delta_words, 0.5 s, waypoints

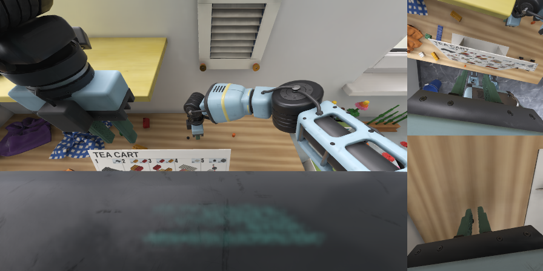R -30 569 370, 0 100 0, 12 0 -99, 14. L -161 220 141, 0 100 0, 100 0 0, 35. Base. Head 0 57. Camera 622, 0 84 54, 100 0 0

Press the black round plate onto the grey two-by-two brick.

R right 1 L right 1 B520542500 E500499
